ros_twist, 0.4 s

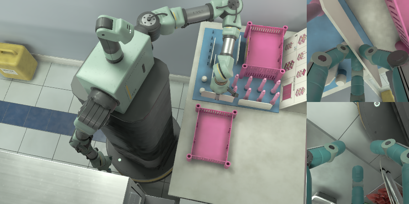R -71 -290 479, -3 7 -100, 89 46 0, 40, tips 0 -28 147, 24 14 147, -24 14 147. L 385 232 956, 0 0 -100, 24 -97 0, 1, tips 0 10 147, 7 -4 146, -6 -4 146. Base. Camera 525 -447 2428, -25 31 -92, 88 47 -8

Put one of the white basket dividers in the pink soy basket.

right_twist: {linear: {x: 0.000, y: 0.000, z: 0.000}, angular: {x: 0.00, y: 0.00, z: 0.00}}
right_gripper: {position: 0.040}
right_thumb: {thumb_x: 0.000, thumb_y: 0.000, thumb_z: 0.000}
right_index: {index_x: 0.000, index_y: 0.000, index_z: 0.000}
right_middle: {middle_x: 0.000, middle_y: 0.000, middle_z: 0.000}
left_twist: {linear: {x: 0.061, y: -0.189, z: 0.102}, angular: {x: 0.00, y: 0.05, z: 0.02}}
left_gripper: {position: 0.000}
left_thumb: {thumb_x: 0.000, thumb_y: 0.000, thumb_z: 0.000}
left_index: {index_x: 0.000, index_y: 0.000, index_z: 0.000}
left_middle: {middle_x: 0.000, middle_y: 0.000, middle_z: 0.000}
cmd_vel: {linear: {x: 0.000, y: 0.000}, angular: {z: 0.000}}
